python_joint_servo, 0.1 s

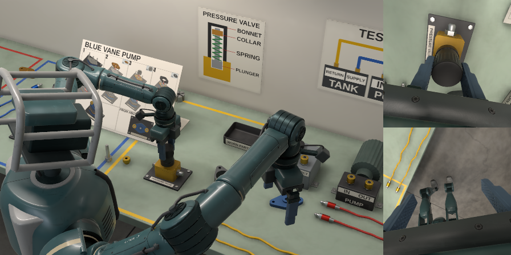R joints 138 26 -122 69 -49 99 -146, 504 -202 402, 0 0 -100, 0 -100 0, 110. L joints 115 77 -125 112 91 -79 166, 389 384 106, 0 0 -100, 73 68 0, 43. Torso joints 421. Base. Camera 48 -1073 1363, 22 76 -61, 96 -29 -1
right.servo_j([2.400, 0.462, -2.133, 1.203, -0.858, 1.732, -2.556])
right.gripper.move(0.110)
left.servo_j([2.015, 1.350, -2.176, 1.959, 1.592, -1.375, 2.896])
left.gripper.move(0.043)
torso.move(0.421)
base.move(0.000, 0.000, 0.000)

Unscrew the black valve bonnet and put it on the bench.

left.servo_j([2.017, 1.349, -2.174, 1.958, 1.595, -1.380, 2.886])
left.gripper.move(0.054)
